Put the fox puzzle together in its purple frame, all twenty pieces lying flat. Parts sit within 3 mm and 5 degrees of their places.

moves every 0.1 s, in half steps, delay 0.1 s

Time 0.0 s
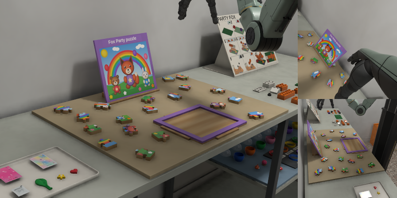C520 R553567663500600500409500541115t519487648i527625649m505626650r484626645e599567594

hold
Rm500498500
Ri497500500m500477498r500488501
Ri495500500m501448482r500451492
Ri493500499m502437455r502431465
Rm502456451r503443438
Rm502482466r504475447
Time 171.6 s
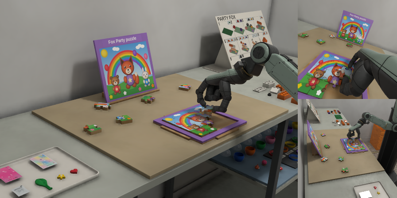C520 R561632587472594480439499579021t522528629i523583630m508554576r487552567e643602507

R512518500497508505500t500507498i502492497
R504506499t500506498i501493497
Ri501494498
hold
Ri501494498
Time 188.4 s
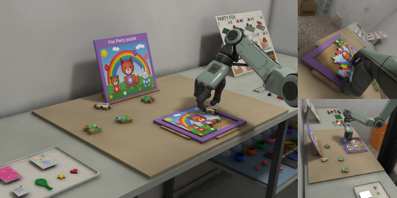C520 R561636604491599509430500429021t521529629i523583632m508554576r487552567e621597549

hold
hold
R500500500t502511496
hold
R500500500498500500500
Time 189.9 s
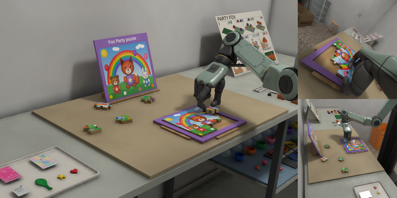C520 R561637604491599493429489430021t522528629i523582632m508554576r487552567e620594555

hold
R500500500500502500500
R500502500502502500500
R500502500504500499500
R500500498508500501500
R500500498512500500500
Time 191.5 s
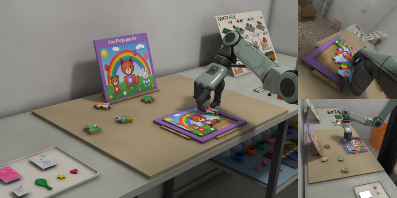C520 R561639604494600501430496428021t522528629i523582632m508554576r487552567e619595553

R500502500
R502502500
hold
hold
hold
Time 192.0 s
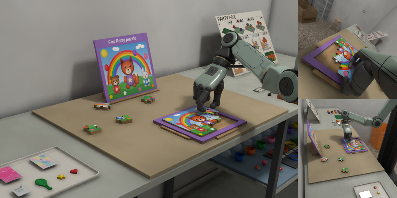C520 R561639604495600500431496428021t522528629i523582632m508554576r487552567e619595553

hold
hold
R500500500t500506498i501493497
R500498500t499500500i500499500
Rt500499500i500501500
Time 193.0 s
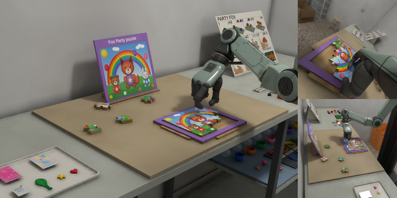C520 R558635604495600500428497431024t522526629i522585632m508554577r487551568e618595554

R392484488500540498500t500499499m500500507r500499507
R386494488500542500500m500499506r500499506
R384498488500542500500m500499505r500499505
R386500489500542500500
R386500489500544500500
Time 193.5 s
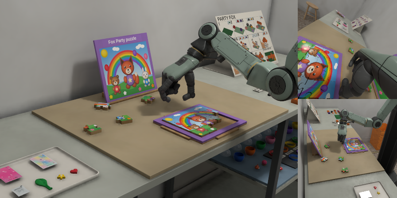C520 R530631601498600500408499460030t522522629i522590631m508553588r487549579e609593552

R384500488500544502500
R384500488500542502500
R384500490500540502500
R384502498502534502500
R389506505502524502500
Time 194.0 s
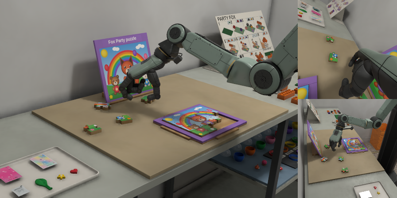C520 R498631598500600499400500499030t522523629i522590631m508552590r487548580e595588551

R407508512502512502500
R424508515
R434510518
R448518515
R463524511
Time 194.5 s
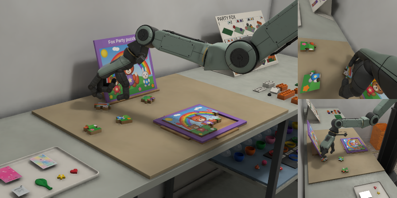C520 R473633601501600499401501511030t522523629i522590631m508552590r487549580e576573557

R481516505
hold
hold
hold
R500502500
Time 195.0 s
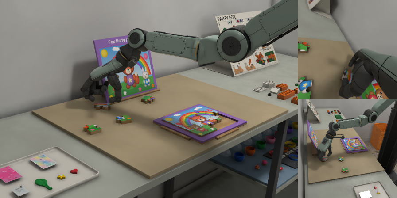C520 R468636603500600500401500511030t522523629i522590631m508552590r487548580e571568559

hold
R500506500
R500516500
R500522500
R500522500
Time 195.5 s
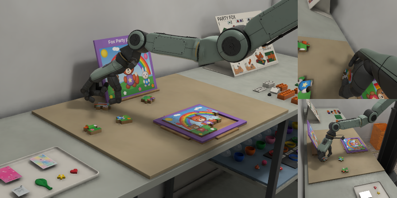C520 R468638603500600500401500511030t522523629i522590631m508552590r487549580e571567560

R500514500
hold
hold
hold
hold
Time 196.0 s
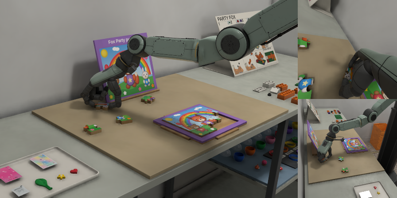C520 R468641603500600500401500511030t522523629i522590631m508552590r487548580e570566560

Rt500503500i500496500
Rt500505500i500495500
hold
Rt500503500i500495500
Rt500503500i501495500
Ri501495500
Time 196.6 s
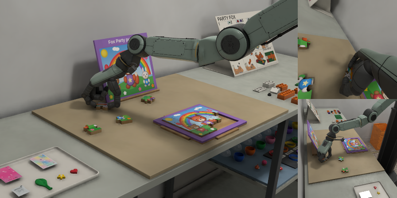C520 R468641603500600500401500511022t522527629i522585631m508552590r487549580e570566560

Rt500499499i500499499
Rt501503498i501496498m500500498r500500498
R500502500t501508497i501492496m500499496r500500496
Rt501511497i502490496
R500494500m500500496r500500496
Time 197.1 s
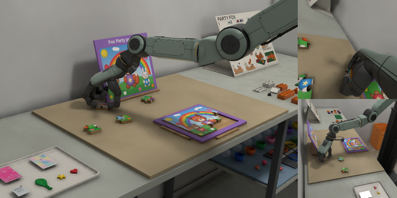C520 R468641603500600500401500511020t522528629i523582630m508552587r487549578e570566560

R500480500t501511497i502488496m500500496r500500497
R508470499500502500500m500500496r500500497
R526466497500506500500t500511496m500500496r500501497
R542468495498508500500
R552472495498510500500m500500496r500501497
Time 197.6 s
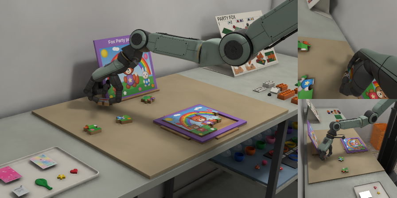C520 R470636603500600500401499513020t523528630i523582631m508552581r487549572e574571558

R564484495500512498500
R572494493498512498500m500501497r500501497
R582496492498514498500
R596498491498518498500
R606500490498520498500m500501499r500501499
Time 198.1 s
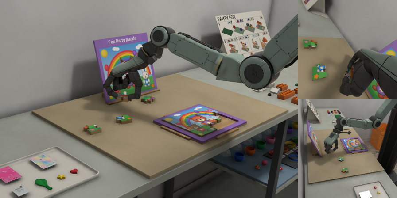C520 R488631601499600499403499524020t522528630i523582631m508553576r487551568e590586550

R614502488498520498500
R618502489498522498500
R620502489498522498500
R620502487498522498500
R618504487500522498500
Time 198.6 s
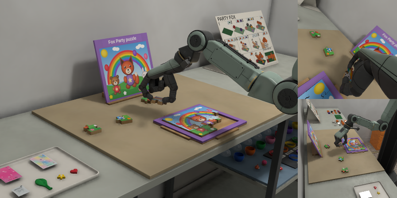C520 R520631597497600498410498543021t522528630i523582631m508554575r487552567e614599537

R618504489500522498500
R620502489498522498500
R618504487498522498500
R616508488498522498500
R602512490498520498500
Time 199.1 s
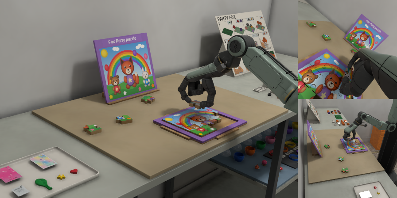C520 R552631594496600498421498561021t522528630i523582631m508554575r487552567e635603519

R572520493500514498500
R542526497499508496500
R518518499
hold
hold
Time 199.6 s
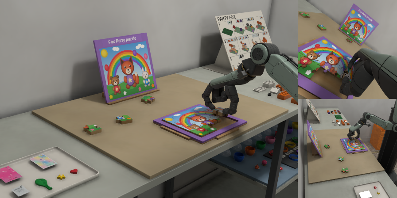C520 R569635592497600497428499570021t522528630i523582631m508554575r487552567e644602508

hold
R502504500
R502506500
R500508500
R500506500
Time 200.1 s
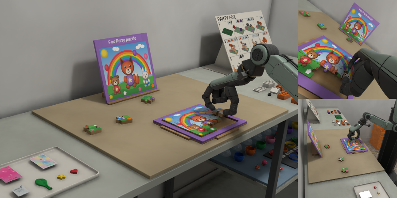C520 R570636592497600497428500570021t522528630i523582631m508554575r487552567e644602508

R500506500
R500506500
hold
R500504500t501512495
hold
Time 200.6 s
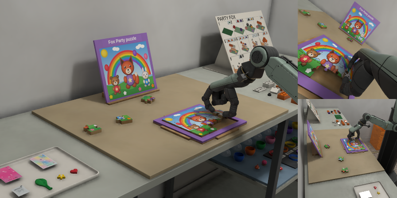C520 R570638592497600497428500570021t522528630i523582631m508554575r487552567e644602507

hold
hold
R500502500500500498500
R498504500
R498504500500500498500
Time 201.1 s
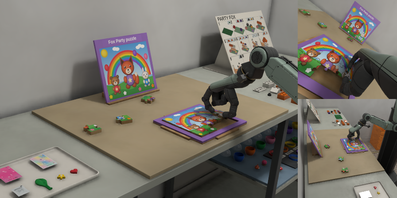C520 R570638592497600497428500570021t523528629i523582631m508554575r487552567e644602507

R500504500
hold
R502502500
hold
hold
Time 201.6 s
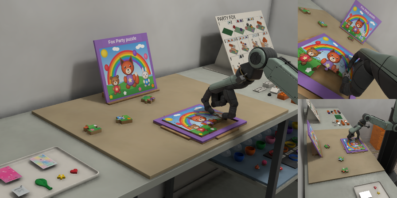C520 R570639592499600497428501570021t523528629i523582631m508554575r487552567e644602508

hold
Rt501506498i501494498
R500498500t499500500i500499500
R500496500t500499500i500501500
R498492502
R489480506500506500500t500498500i500502500
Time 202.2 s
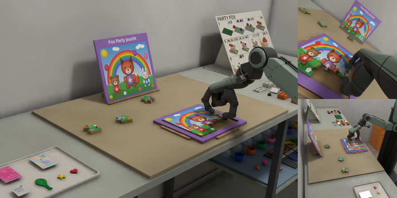C520 R570639592499600497428501570021t522528629i523583631m508554575r487552567e644602508

R478470514500516500500t500496500i499505500m500499506r500498505
R455470530500530498500t499494501i499507500m500499507r500499506
R432476542502542498500t499496500m500501508r500499506
R420484551502550500500m500500507r500499507
R414490554502554500500t500500499m500499506
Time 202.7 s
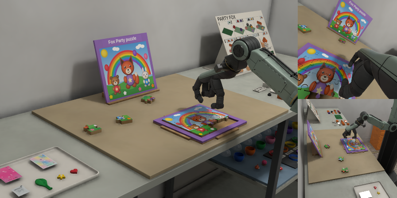C520 R558632600499600498450501586031t522522630i522590631m508553584r487550574e637603518

R412494554502556500500m500499504r500499504
R414498554502556500500
R418500551502552498500m500500501r500500501
R423500546502548498500r500500501
R430502543502546500500
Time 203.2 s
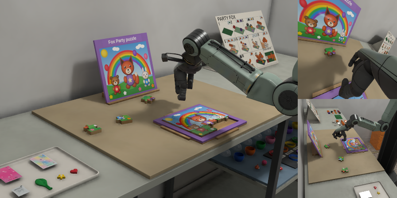C520 R534631615499600499500501600030t522522629i522590631m508552589r487549579e611598536

R440504539502540500500
R447506534502534500500
R451508531500532500500
R458514526500526500500
R467522520502520500500
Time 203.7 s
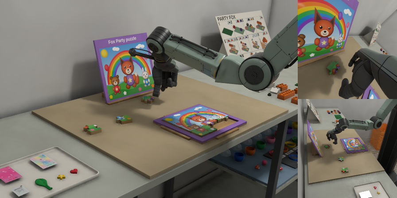C520 R519633625500600500535500594030t522522629i522590631m508552589r487549580e587585549

R482520511502512500500
hold
hold
R502500500
hold
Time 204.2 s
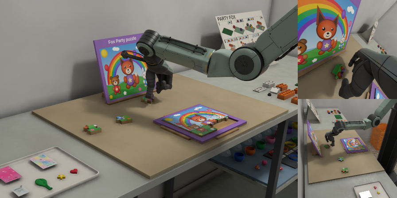C520 R515636627500600501542499591030t522522629i522590631m508552589r487549580e580579552

R498504500
R492512503
R491520506
R493522505
R496518503
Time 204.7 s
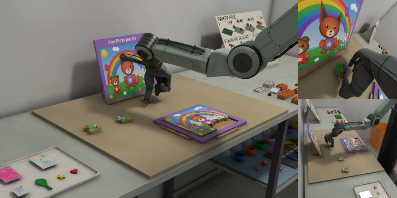C520 R514639628501600501542499591030t522522629i522590631m508552589r487549580e579577553

hold
hold
Rt500501500i500499499
Rt500504500i500496499
Rt500505500i500495500
